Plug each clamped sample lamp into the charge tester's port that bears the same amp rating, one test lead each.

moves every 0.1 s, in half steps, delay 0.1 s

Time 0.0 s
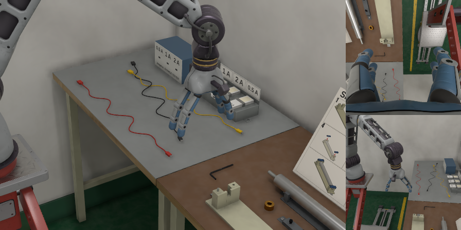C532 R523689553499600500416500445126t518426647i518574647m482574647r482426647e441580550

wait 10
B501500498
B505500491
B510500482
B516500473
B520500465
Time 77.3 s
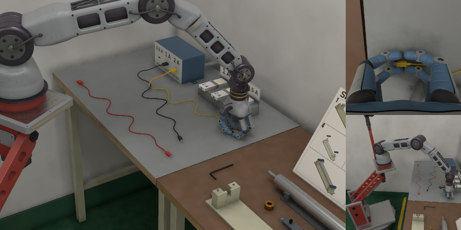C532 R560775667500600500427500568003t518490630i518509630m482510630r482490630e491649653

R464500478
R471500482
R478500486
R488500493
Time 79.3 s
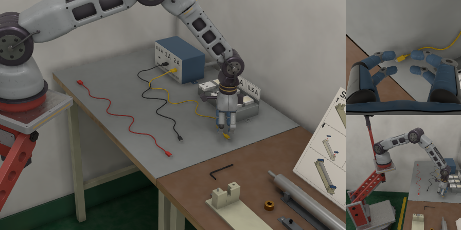C532 R551766662498600500506500600028t518478631i518522630m482521630r482479630e487635651

R497496505501578503500
R497494505502578501500
R497494505502572501500
R496496510502560501500
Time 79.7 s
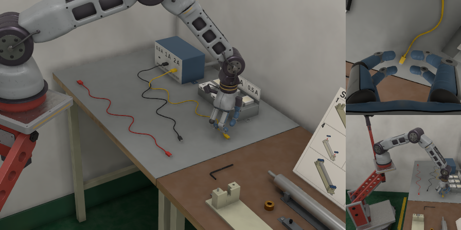C532 R550765663497600502561500579028t518478631i518522630m482521630r482479630e487634651

R495498511502540501500
R495498511
R497498508
R498498503500500500500
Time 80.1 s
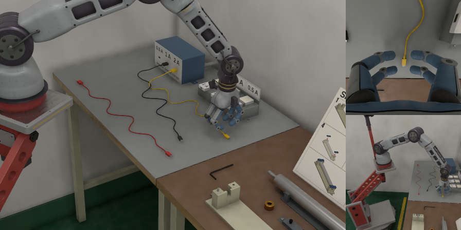C532 R549765666497600504583500556028t518478631i518522630m482521630r482479630e487633651

hold
R500500500
hold
hold
R504518498500506500500t500504500i500497500m500497500r500503500
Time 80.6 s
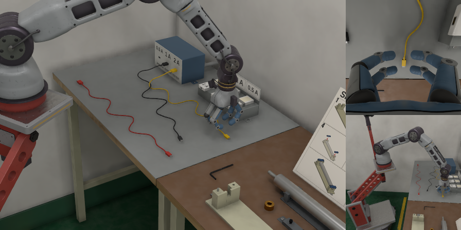C532 R549764666497600504583500556028t518478631i518522630m482521630r482479630e487633652

R507536497500512500500t500504499i500497499m500497499r500503499
R507544497500512500500t500508497i500491496m500491496r500509496
R506540499501510498500t500501500i500498500m500498500r500502500
R503532499t500501499i500496499m500497499r500504499
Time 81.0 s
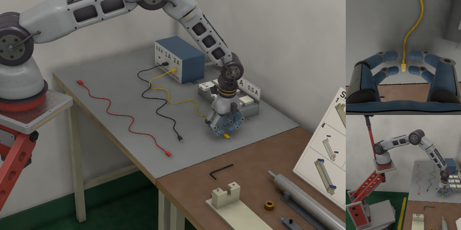C532 R550772666497600504587500550017t518484629i518517628m482516628r482484628e488638651

R500520500t500504498i500492497m500492497r500508497
R500510500t500499501i500500501m500500501r500500501
Ri500503502m500503502r500496502
Rm500506504r500493504
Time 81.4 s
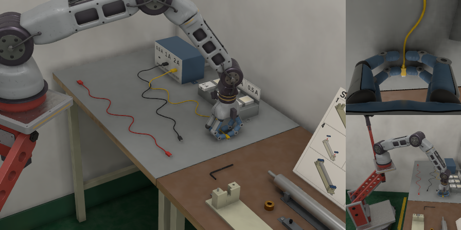C532 R551775666498600504587500549012t518485629i518513628m482513628r482487628e490642651

Rm500506503r500494503
Rm500505503r500494503
Rm500505502r500495503
Rt500503500i500499500m500501502r500499502
R499504497t500506500i500495500m500496501r500503501
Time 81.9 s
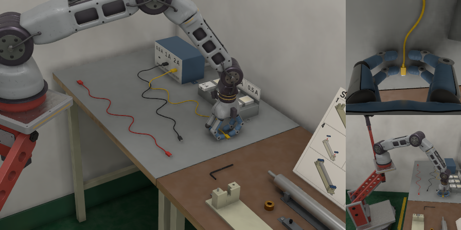C532 R551775666498600504587500549019t518482630i518517630m482517630r482483630e490642652

R500502496m500496501r500504501
Rt500504500m500495500
R501504498t500503500i500495500m500495500r500504500
Ri500495500m500495500r500505500
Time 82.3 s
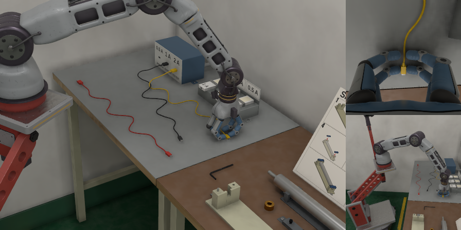C532 R551775665498600504587500549009t518488630i518513630m482513630r482486630e490642651

Rt500503500m500501500r500500501
Rt500503500i500495500m500501500
Rt500504500i500495500r500499500
Rt500504500i500495500
